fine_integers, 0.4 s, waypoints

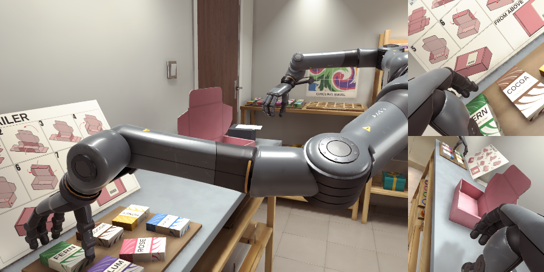R 503 -372 1014, 7 12 -99, 50 86 14, 40, tips 16 19 123, 26 75 125, 6 75 124, -15 75 120. L 641 593 906, 5 0 -100, -100 -1 -5, 90, tips 17 4 124, 29 -102 125, 6 -103 125, -18 -102 121. Base. Camera 173 938 1240, 45 -86 -24, -89 -46 -1
50296,-37206,101407,8081,29896,2089,3983,1626,1858,12350,2609,7499,12479,560,7484,12444,-1511,7506,12049,64130,59263,90552,-22084,21889,-544,8983,1708,415,12411,2861,-10165,12497,560,-10271,12465,-1752,-10171,12069,0,0,0

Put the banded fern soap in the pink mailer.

50267,-37260,101392,8080,29895,2094,3997,1618,1873,12349,2624,7503,12477,560,7490,12440,-1519,7442,12045,64092,59215,88568,-22080,21880,-533,9392,1710,842,12386,2831,-10277,12475,560,-10246,12469,-1777,-10146,12073,3,0,-1
